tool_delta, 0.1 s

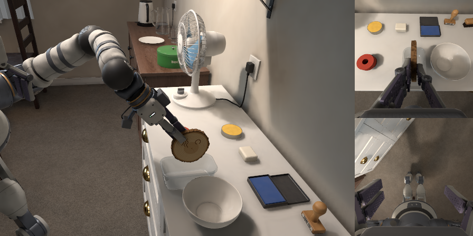R -353 280 460, 0 100 0, -54 0 -84, 120. L 25 403 576, 63 77 13, 22 -1 -98, 11. Camera 1371, 3 52 85, 100 -5 0

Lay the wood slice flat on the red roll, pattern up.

R500500500 L502487500488500489489
